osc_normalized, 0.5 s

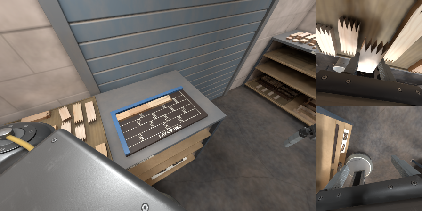R 506 -330 231, 0 0 -100, 0 -100 0, 110. L -48 580 73, -23 -37 -90, 86 -52 0, 47. Base. Head 29 49. Camera 119 38 648, 58 32 -75, 48 -88 0

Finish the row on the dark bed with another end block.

[0.000, 0.000, 0.000, 0.000, 0.000, 0.000, -1.00, 0.223, -0.104, 0.004, -0.002, 0.002, 0.098, 0.40, 0.000, 0.000, 0.000, 0.000, 0.000]
